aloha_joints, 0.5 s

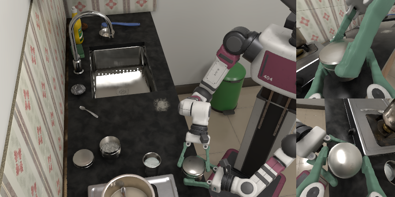R joints 15 15 111 -153 81 -11, 501 -132 108, 64 29 -71, 41 -91 0, 90. L joints 38 -10 27 -91 63 -116, 499 -134 73, 12 -98 -15, -99 -13 0, 100. Torso joints 779. Camera 1168 133 1154, -58 -41 -70, -58 81 0
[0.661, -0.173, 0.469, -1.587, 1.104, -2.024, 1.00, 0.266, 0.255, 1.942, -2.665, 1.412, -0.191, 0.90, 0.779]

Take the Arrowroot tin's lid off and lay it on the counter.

[0.663, -0.173, 0.466, -1.586, 1.103, -2.026, 0.74, 0.267, 0.253, 1.945, -2.666, 1.416, -0.190, 0.78, 0.779]
